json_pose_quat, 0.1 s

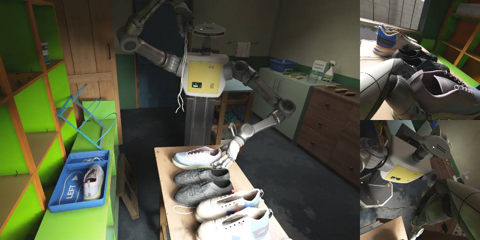R 360 -133 808, 30 9 -95, -74 65 -17, 0, tips 16 36 137, 22 43 120, 7 47 80, -11 43 72. L 646 67 241, 4 -77 -64, -100 -6 1, 65, tips 11 -6 134, 28 -87 136, 7 -88 136, -12 -91 131. Base. Camera 1520 -60 869, -90 -6 -43, -9 100 5
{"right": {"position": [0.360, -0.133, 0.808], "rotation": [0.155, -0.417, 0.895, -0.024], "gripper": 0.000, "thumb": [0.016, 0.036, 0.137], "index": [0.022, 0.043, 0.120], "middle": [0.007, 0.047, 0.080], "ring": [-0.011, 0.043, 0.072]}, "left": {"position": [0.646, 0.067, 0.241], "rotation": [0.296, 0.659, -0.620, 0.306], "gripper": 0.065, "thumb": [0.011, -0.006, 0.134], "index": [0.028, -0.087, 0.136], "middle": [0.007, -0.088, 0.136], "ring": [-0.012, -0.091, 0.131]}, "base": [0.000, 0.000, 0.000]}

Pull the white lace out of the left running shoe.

{"right": {"position": [0.352, -0.121, 0.837], "rotation": [0.160, -0.422, 0.892, -0.030], "thumb": [0.017, 0.042, 0.135], "index": [0.021, 0.039, 0.116]}, "left": {"position": [0.647, 0.068, 0.234], "rotation": [0.290, 0.660, -0.620, 0.311], "gripper": 0.051, "thumb": [0.017, -0.059, 0.121], "index": [0.023, -0.059, 0.130], "middle": [0.006, -0.070, 0.131], "ring": [-0.011, -0.085, 0.131]}}
